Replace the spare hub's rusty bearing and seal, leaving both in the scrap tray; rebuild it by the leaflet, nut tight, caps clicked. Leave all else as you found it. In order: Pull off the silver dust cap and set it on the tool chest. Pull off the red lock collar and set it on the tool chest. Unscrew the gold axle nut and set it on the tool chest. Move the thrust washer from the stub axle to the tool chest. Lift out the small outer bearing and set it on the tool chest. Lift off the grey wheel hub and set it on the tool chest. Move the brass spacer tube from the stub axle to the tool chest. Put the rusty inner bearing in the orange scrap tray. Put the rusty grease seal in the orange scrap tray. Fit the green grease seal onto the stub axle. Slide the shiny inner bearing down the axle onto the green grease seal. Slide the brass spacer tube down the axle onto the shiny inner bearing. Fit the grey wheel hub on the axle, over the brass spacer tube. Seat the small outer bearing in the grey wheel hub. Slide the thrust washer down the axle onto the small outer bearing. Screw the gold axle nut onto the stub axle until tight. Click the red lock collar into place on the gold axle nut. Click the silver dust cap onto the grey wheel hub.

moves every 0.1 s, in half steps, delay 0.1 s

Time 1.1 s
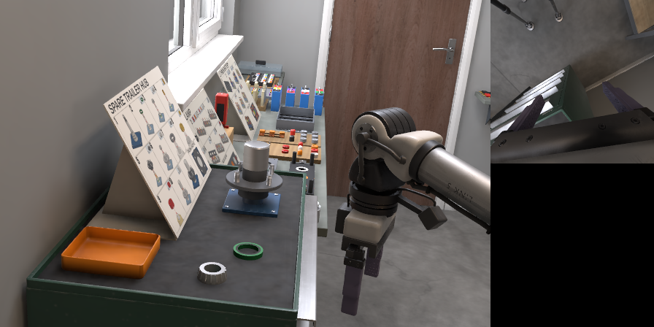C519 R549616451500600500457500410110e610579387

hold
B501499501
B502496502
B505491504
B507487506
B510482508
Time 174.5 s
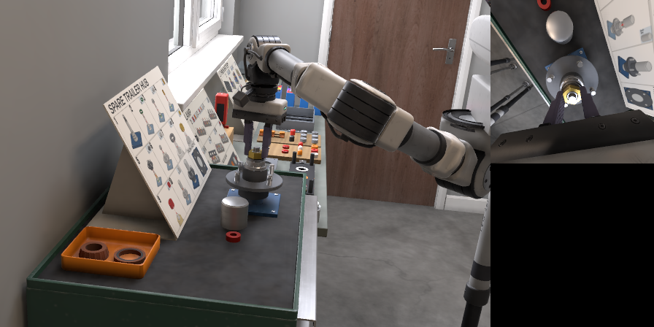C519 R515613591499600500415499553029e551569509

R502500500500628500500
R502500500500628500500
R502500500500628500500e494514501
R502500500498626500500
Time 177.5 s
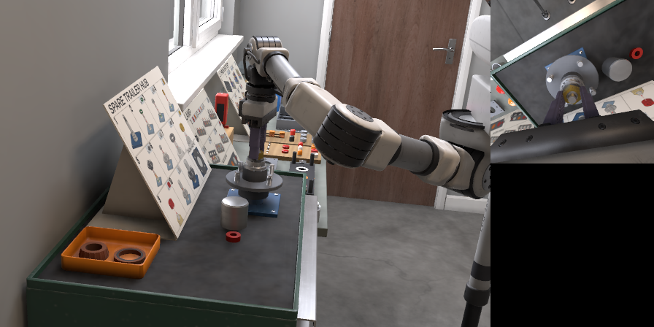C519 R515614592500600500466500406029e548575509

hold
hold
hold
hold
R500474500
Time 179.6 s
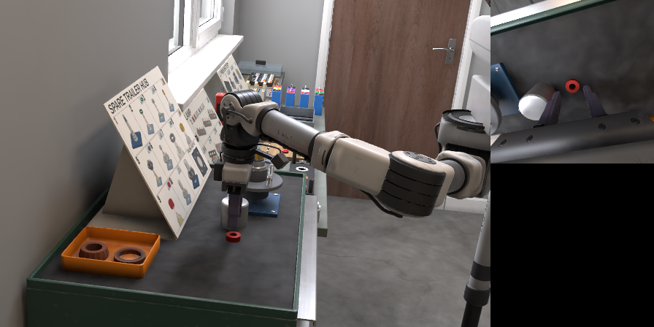C519 R504634545500600501488501401042e570586483

hold
hold
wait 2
R500514500
R500530500
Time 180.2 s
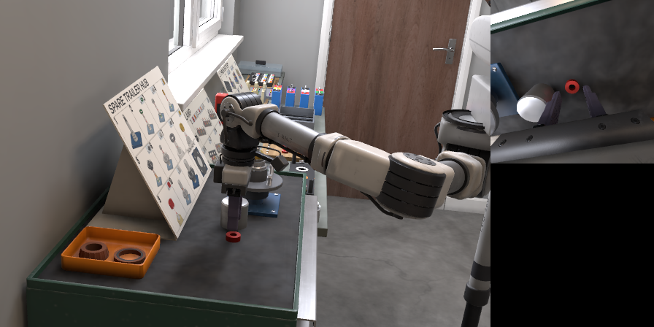C519 R504635545500600500488500401042e570586483

R500540500
R500536500498500500460
R500524500498500500460
R500512500500500500460
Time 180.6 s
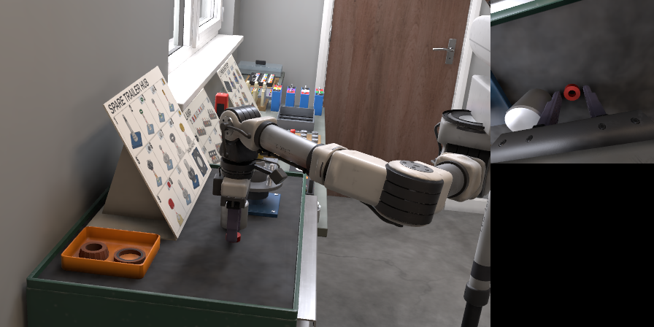C519 R504642545500600500488500401042e570589483

hold
hold
R500500500500500500469
hold
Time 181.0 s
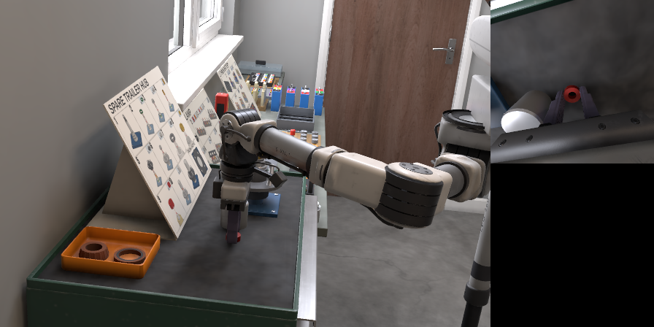C519 R504643545500600500488500401029e570590483

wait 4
R500476502
R501450506
R504422520
R508408537
R512404555
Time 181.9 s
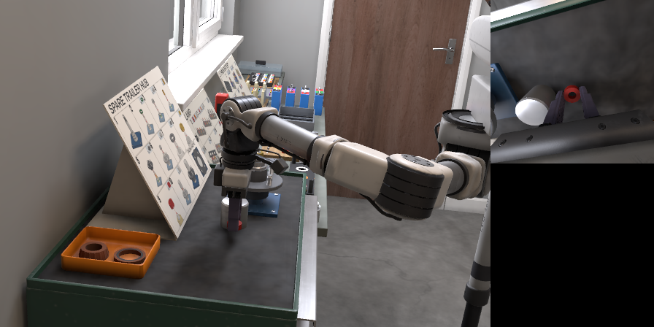C519 R504632547500600500488500401029e569583485

R515410569
R519420580
R522428590
R522438596
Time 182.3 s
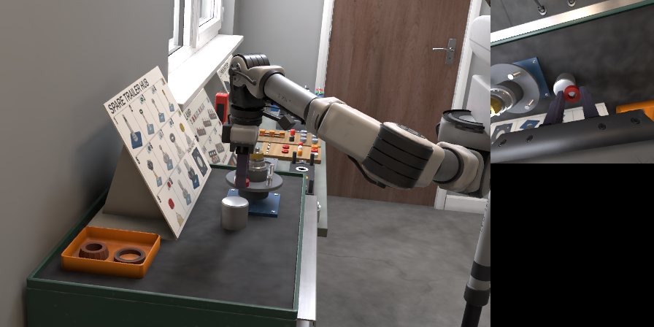C519 R507616559500600500488500401029e564575491

R523448600
R523460602e465458564
R523472600
R519492582
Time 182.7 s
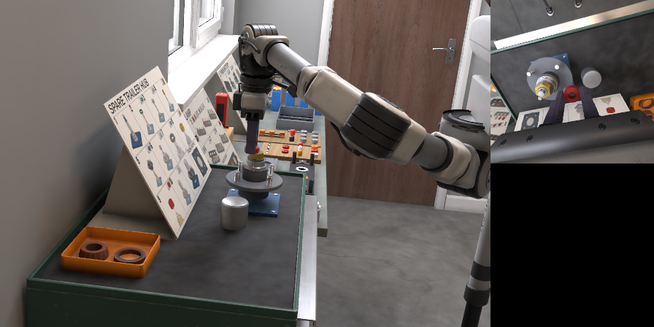C519 R513604581500600500488500401029e555565506

R512508557
R505514528
R501510510
hold
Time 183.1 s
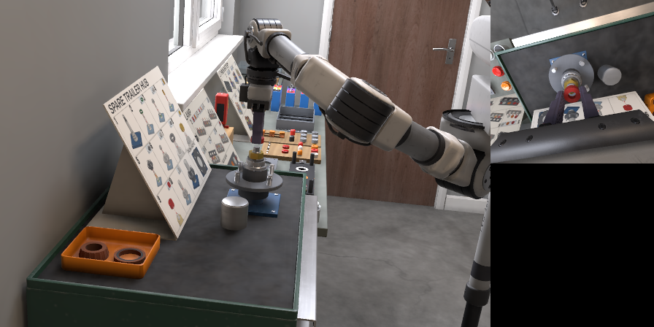C519 R515605592500600500488500401029e552564511

hold
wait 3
R500514500
R500528500
R500534500
